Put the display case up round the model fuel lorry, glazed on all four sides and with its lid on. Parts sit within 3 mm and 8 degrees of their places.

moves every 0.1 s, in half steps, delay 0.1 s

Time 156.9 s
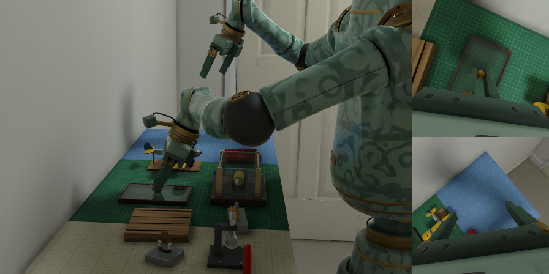C514 R505554641461589523550500586110e581542658 L472604528457590497493500600017e518548461

L500420500
L502402500500502500500
L510400500500510500500
L520408503500518500500
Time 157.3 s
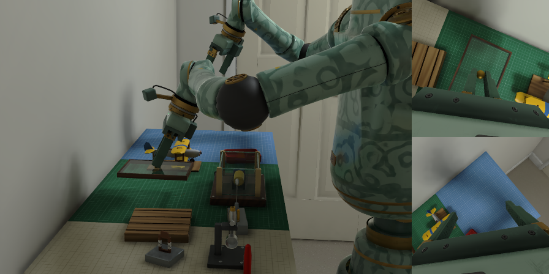C514 R505554641461589523550500586110e581542658 L473585528457590499497500600017e515539459

L530438507500528500500
L538466507498536500500
L544486507500540500500
L542494507500540500500
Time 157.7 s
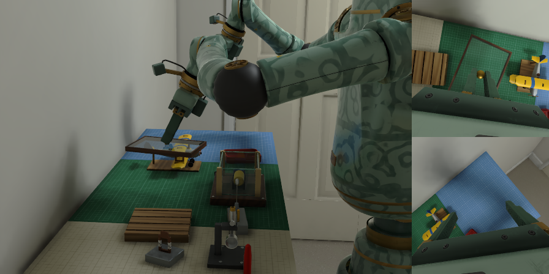C514 R505554641461589523550500586110e581542658 L479576530457590507517500598017e514535455

L544498509500540500500
L542500509500538500500
L544500507500538498500e511518480
L544500507500538498500
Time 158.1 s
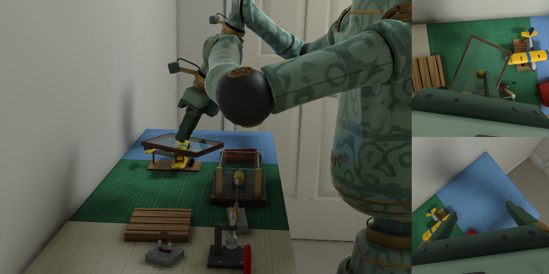C514 R505554641461589523550500586110e581542658 L488576531461590520545500589017e516538450

L544498507500538500500
L544498507500540500500
L544498507500540500500
L544500507500538500500
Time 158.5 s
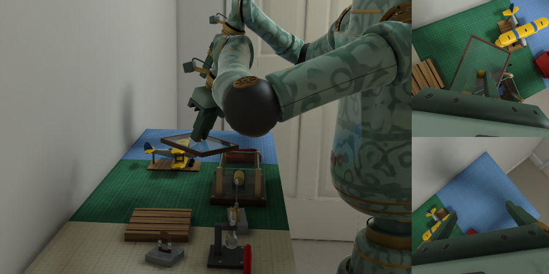C514 R505554641461589523550500586110e581542658 L498576533469590531572500570017e518541445

L546500507500538500500
L546500507500540500500
L544498505500540500500
L544498505500538500500
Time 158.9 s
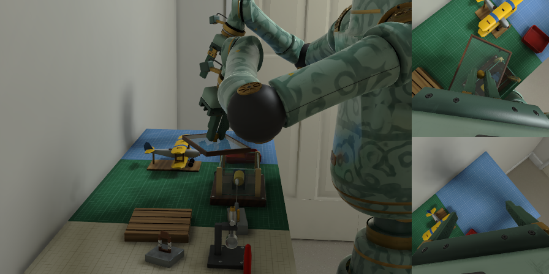C514 R505554641461589523550500586110e581542658 L507576535478590538587501549017e519543443

L546500505500538500500
L546500505500538500500e506514498
L546502505500538498500
L542508505500536500500
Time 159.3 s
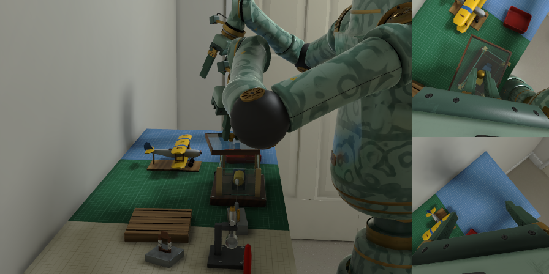C514 R505554641461589523550500586110e581542658 L516576536489590543597501523017e521545442

L526524503500524500500
L512536500
L504528498
L502510498500500500500
